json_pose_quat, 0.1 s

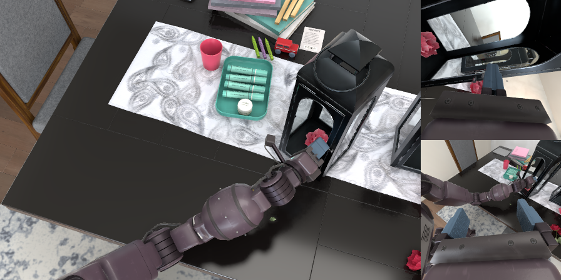R 451 8 478, 15 92 -36, 98 -9 19, 94. L 857 366 223, 95 31 -2, 14 -35 93, 0. Camera 349 -16 1292, 21 43 -88, 89 -46 -1
{"right": {"position": [0.451, 0.008, 0.478], "rotation": [0.320, -0.573, -0.594, -0.465], "gripper": 0.094}, "left": {"position": [0.857, 0.366, 0.223], "rotation": [0.294, 0.524, 0.487, 0.634], "gripper": 0.000}}

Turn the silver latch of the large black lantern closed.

{"left": {"rotation": [0.296, 0.519, 0.491, 0.633]}}
